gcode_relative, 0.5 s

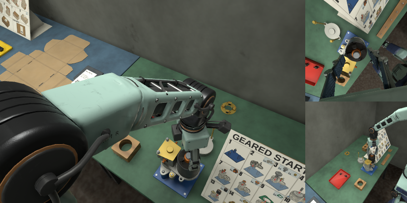R 429 -30 1064, -1 0 -100, -70 -72 1, 74. Base. Camera 163 -159 1719, 45 42 -79, 58 -81 -10

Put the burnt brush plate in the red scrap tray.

G91 G1 X0.4 Y0.6 Z-16.3
